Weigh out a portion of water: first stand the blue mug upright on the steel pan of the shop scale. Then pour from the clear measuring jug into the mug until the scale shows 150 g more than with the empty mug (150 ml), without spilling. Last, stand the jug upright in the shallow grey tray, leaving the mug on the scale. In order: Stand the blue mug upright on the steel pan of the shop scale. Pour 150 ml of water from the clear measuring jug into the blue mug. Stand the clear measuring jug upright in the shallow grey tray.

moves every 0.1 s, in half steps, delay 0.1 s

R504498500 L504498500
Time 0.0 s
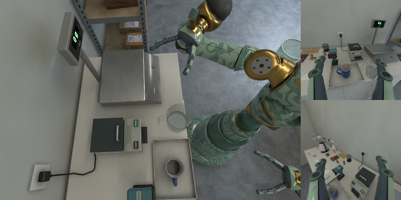C568 R508574306432514428427501569083t500451596i500549597e531625363 L568620246403517518518502598083t500550596i500451597e637668231

R501506494
R499518486504500498500
R496534474506500495500
R493550461507500493500
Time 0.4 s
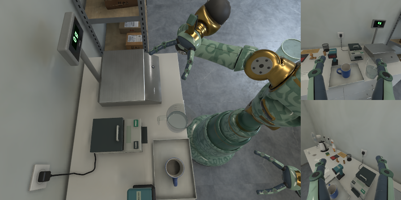C568 R507577304432516428427501569083t500450596i500549597e531626362 L568619246403518518518502598083t500550596i500451597e637668231

R491564449509500491500
R493572444511500489500
R495578444513500489500
R497582444513500489500
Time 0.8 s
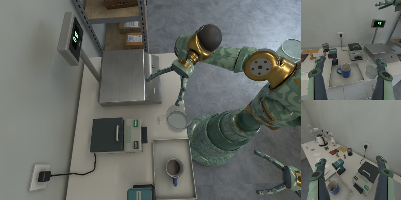C568 R504592293434526430427501569083t500450596i500549597e531631360 L568620246403518518518502598083t500550596i500451597e637668231

R501582446513498489500e498530480
R506584449513498489500e498532474
R510584451513500489500
R514584453513500489500
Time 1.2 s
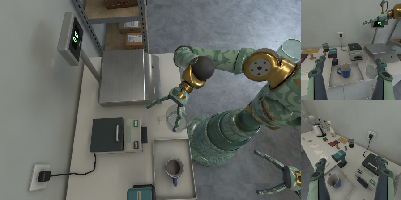C568 R504611281437539433427500568083t500450596i500549597e531637356 L568620246403518518518502598083t500550596i500451597e637668231

R520586456513500489500
R524588458513500487500
R527586462513500487500
R531586463513500489500
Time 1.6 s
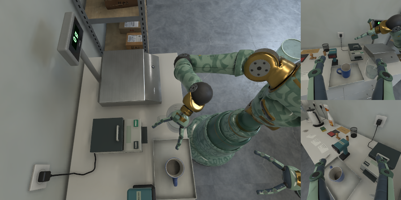C568 R508631271441551437427500568083t500450596i500549597e531644351 L568619246403518518518502598083t500550596i500451597e637668230

R535586467513500489500
R540586470513500487500e519544468
R544584474513500489500e523544470
R548584476513500489500e524542474
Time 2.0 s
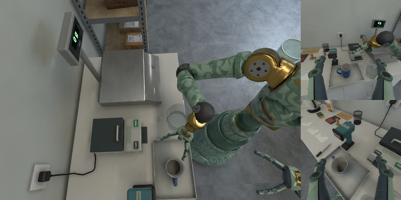C568 R516651264447562443427500568083t500450596i500549597e534653344 L568619246403518518518502598083t500550596i500451597e637668230

R546578480513498489500
R545570484511498491500
R537554489507500493500
R525536492505500494500
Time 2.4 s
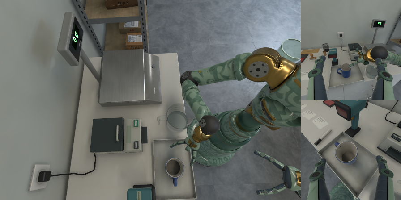C568 R525668260452571448426500568083t500450596i500549597e539661340 L569620246403518518518502598083t500550596i500451597e637668231

R516520497
hold
hold
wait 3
R502496502
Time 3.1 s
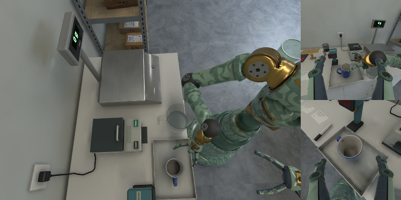C568 R528671259454573450426500568083t500450596i500549597e541663339 L569619246403518518518502598083t500550596i500451597e637668231

hold
hold
R502500500
R497512492
R491526485
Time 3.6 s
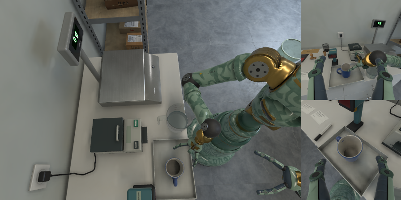C568 R528671259454573450426500568083t500450596i500549597e541663339 L569619246403518518518502598083t500550596i500451597e637668231

R484540475
R479548472
R479546472
R482538475e494496482
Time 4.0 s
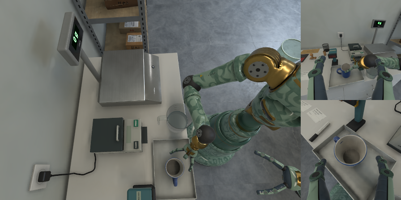C568 R524680254454573450426500568083t500450596i500549597e542665336 L569620246403518518518502598083t500550596i500451597e637668231

R484530479e486488483
R484524483e491492485
R491514493e497496490
hold
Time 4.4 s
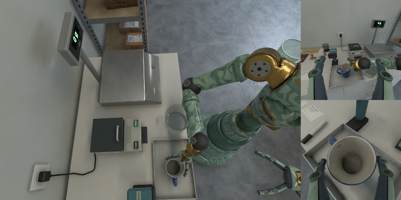C568 R520687249453573450426500568083t500450596i500549597e541664333 L569619246403517518518502598083t500550596i500451597e637668231

hold
hold
Rt500505500i500495500
hold
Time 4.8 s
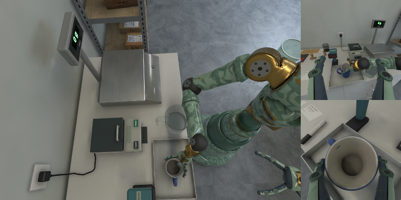C568 R520687248453573450426500568083t500450596i500550597e541664333 L569619246403517518518502598083t500550596i500451597e637668231

Rt500505500
Rt500504500i500502500
Rt500503500
Rt500503500
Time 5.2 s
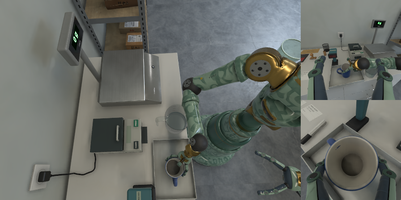C568 R520687248453573450426500568078t500457597i500546597e541664333 L569619246403517518518502598083t500550596i500451597e637668231

Rt500511502i500478503
Rt500525501i500457499
Rt500536496i500445488
Rt500537496i500448489
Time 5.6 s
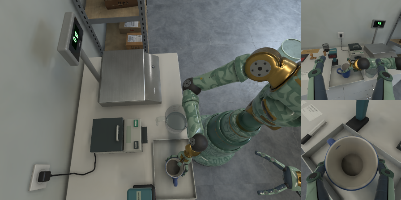C568 R520687248453573450426500568073t500459597i500543598e541664333 L569619246403517518518502598083t500550596i500451597e637668231

Rt500537494i500449487
hold
Rt500535495
hold
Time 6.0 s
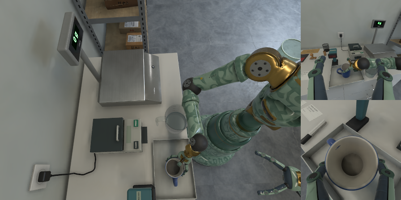C568 R520687248454573450426500568071t500460597i500542597e541664333 L569619246403517518518502598083t500550596i500451597e637668231

hold
R500484502
R500466502
R500442504
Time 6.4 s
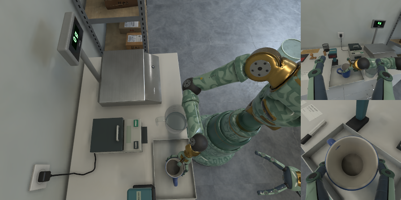C568 R520687248454573450426500568072t500460597i500542597e541664333 L569620246403517518518502598083t500550596i500451597e637668231

R503424508500502500500
R499412514500504502500
R496406520500504502500
R490402525500506500500
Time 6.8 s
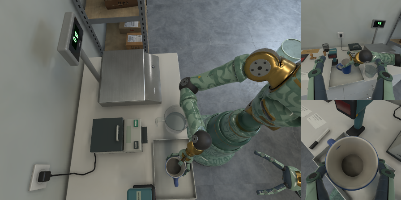C568 R519672250453573450427500569071t500460597i500542597e537659332 L569619246403518518518502598083t500550596i500451597e637668231

R486400529500508500500
R480406542500510500500
R475418554500512500500
R466442569500514500500e487472539
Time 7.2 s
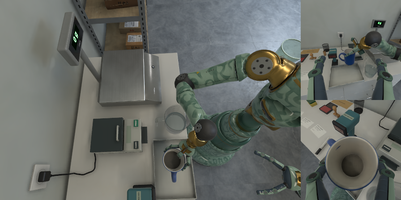C568 R515651257450573453431500573071t500460597i500542597e531650332 L569619246403518518519502598083t500550596i500451597e637668231

R459464582500516500500e495478561
R456482590500518500500
R454494592500520500500
R456500590500520500500
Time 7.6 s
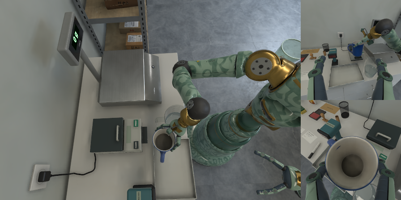C568 R506643274445573460441500581071t500460597i500542597e530644345 L568619246403518518519502598083t500550596i500451597e637668231

R456502590500520500500e524460586
R456500590500520500500e529458582
R457500586500518500500e529472562
R457498586500518502500e532512539
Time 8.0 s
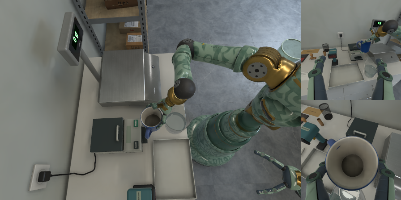C568 R495643294440573468454500589071t500460597i500542597e535635365 L568619246403518518519502598083t500550596i500451597e637668231

R456498590500520502500
R454498592500520500500
R456500592500520500500
R458504590500518502500
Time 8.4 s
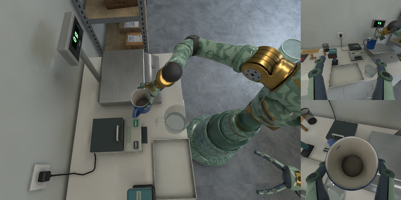C568 R485644313436573477466500594071t500460597i500542597e542641371 L568619246403518518519502598083t500550596i500451597e637668231

R459510586500516502500
R462520576500512500500
R468528567502508500500
R473534557502506502500
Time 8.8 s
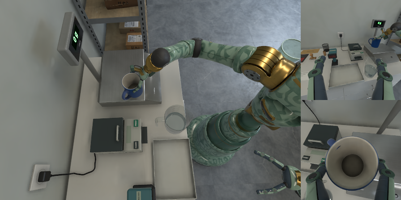C568 R475647332434573484478500597071t500460597i500542597e547646373 L568619246403518518519502598083t500550596i500451597e637668231

R478536548500504502500
R485530535
R492522525
R497510512500500500500
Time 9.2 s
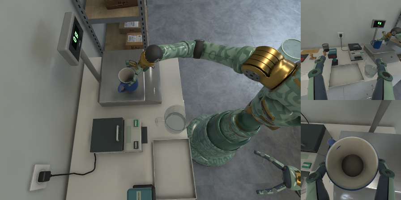C568 R469655343433573487481500598071t500460597i500542597e550650374 L568619246403518518519502598083t500550596i500451597e637668231

hold
R504496500
hold
hold
hold
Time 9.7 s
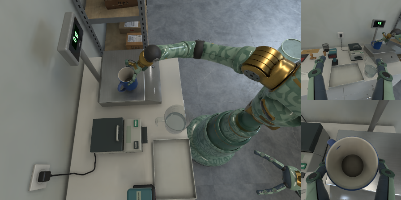C568 R468657345433573487481500598071t500460597i500542597e551650374 L568619246403518518518502598083t500550596i500451597e637668231

hold
R506496499
hold
R504496500
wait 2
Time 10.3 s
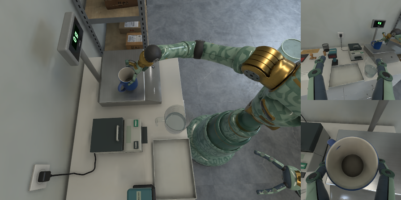C568 R469657345433573487481500598071t500460597i500542597e551650374 L568619246403518518518502598083t500550596i500451597e637668231

R504504500
R504512500
R504514500
R504514500
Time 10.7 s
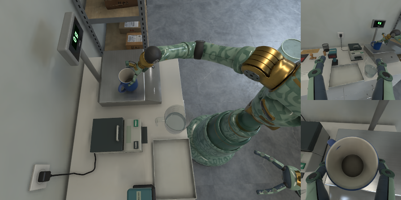C568 R469659344433573487481500598071t500460597i500542597e551651374 L568619246403518518518502598083t500550596i500451597e637668231

R504514502
R504512502
hold
R502502500
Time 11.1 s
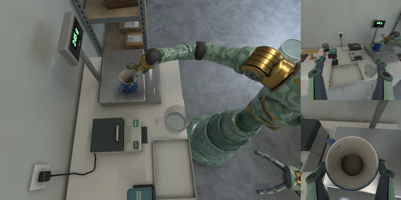C568 R469662345433573487481500598071t500460597i500542597e552652374 L569619246403518518518502598083t500550596i500451597e637668231

hold
hold
R502504500t500527499i500459496
Rt500509501i500486502
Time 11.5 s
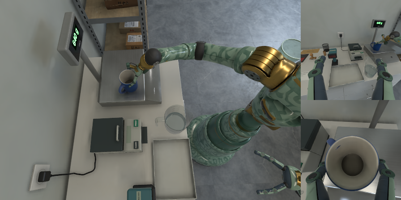C568 R469662344433573487481500598072t500460597i500543597e552652374 L569619246403518518519502598083t500550596i500451597e637668231

Rt500499500i500501500
Rt500497500i500503501
Rt500495500i500503501
Rt500491499i500503500
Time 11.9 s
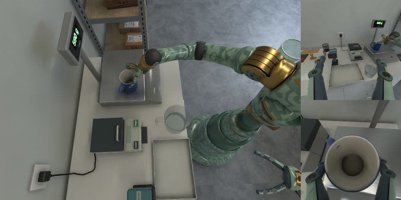C568 R469663344433573487481500598079t500457597i500547597e552652374 L568620246403518518518502598083t500550596i500451597e637668231

Rt500494499
Rt500497500i500501500
hold
hold
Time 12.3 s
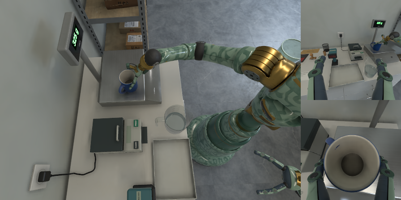C568 R469663344433573487481500598083t500450596i500551596e552653374 L568619246403518518518502598083t500550596i500451597e637668231

R504496502i500499501
R512486503i500498501
R522472504
R535458505
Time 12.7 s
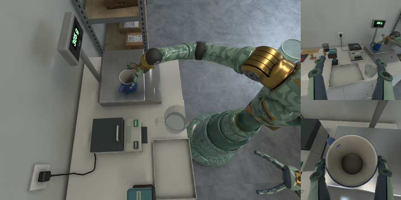C568 R470661345433573487480500598083t500450596i500550597e553652374 L568620246403518518518502598083t500550596i500451597e637668231

R543446506500498500500
R550442502500492498500
R555446489501480494500
R548474472503464490500
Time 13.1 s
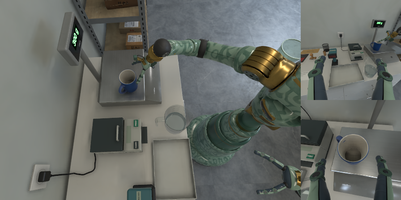C568 R479650345434574484476500597083t500450596i500549597e555652377 L568619246403518518518502598083t500550596i500451597e637668231

R536500455503448488500
R532514447503442486500e488494495
R530518447505440484500
R528516447505440484500
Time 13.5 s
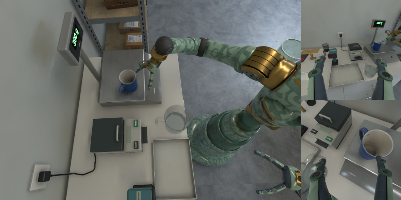C568 R487651335453580464441502581083t500450596i500549597e554650377 L568620246403518518518502598083t500550596i500451597e637668231

R526516450503440484500
R526516450503440486500
R528516447503442486500
R527516445503442486500
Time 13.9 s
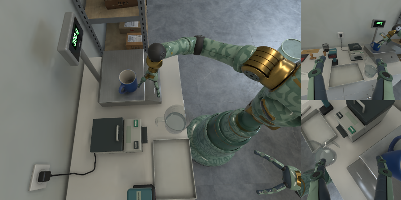C568 R493655323483586451412509546083t500450596i500549597e549645376 L568619246403518518518502598083t500550596i500451597e637668230

R527518445505442486500
R526516450505446486500
R522514456503454488500e462448477
R517510468501466492500e472460480
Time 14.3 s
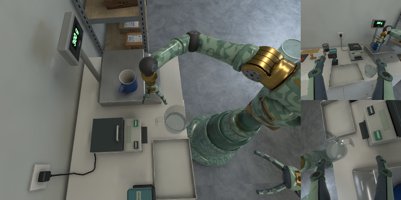C568 R498659311513587453402519507083t500450596i500549597e541635373 L568619246403518518518502598083t500550596i500451597e637668230

R514506481499478494500e481470486
R509502493500490496500e489486491
hold
hold
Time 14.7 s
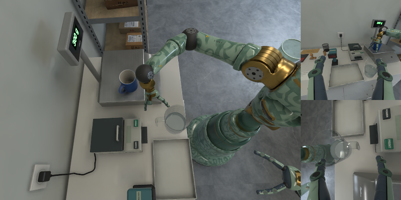C568 R500660308523587456403523493083t500450596i500549597e536629370 L568620246403518518518502598083t500550596i500451597e637668231

hold
hold
hold
R506500501
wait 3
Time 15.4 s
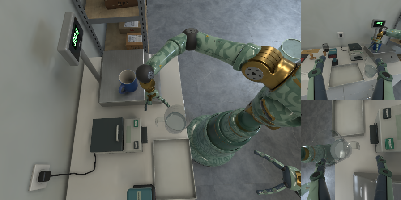C568 R501661308523587456403523493083t500450596i500549597e537629370 L568619246403518518518502598083t500550596i500451597e637668231

R510510497t500509500i500488499
R513524491t500512500
R517538484500498500500i500491499
R519544482t500508501i500490501
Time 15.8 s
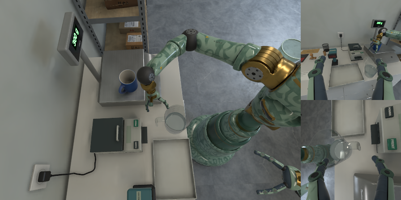C568 R502663307523587456403523493071t500458597i500540597e537631370 L568619246403518518518502598083t500550596i500451597e637668231

R517544482t500499500i500499500
R513540483t500499500i500501500
R509534483t500500499i500495500
R507530483t500514500i500478498
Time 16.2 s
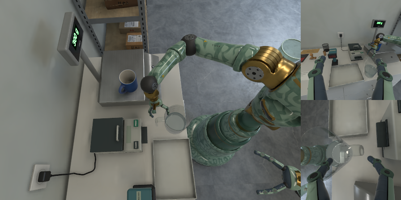C568 R504673303524587456403523492062t500462597i500535597e537636368 L568619246403518518518502598083t500550596i500451597e637668231

R507528485t500501499i500502499
R507522487i500508499
R505512494t500493499i500513499
Rt500497500i500506500
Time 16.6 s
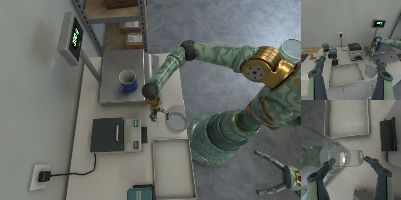C568 R505680299524587456403523492055t500466596i500532597e537641365 L568619246403518518518502598083t500550596i500451597e637668231

Ri500502500
hold
hold
R504498500
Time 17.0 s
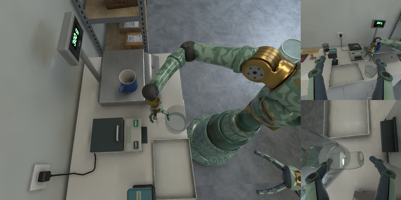C568 R505680299524587456403523492064t500462596i500538597e537642365 L568619246403518518518502598083t500550596i500451597e637668231

Rt500506500i500495500
hold
Ri500495500
Rt500501500i500495500
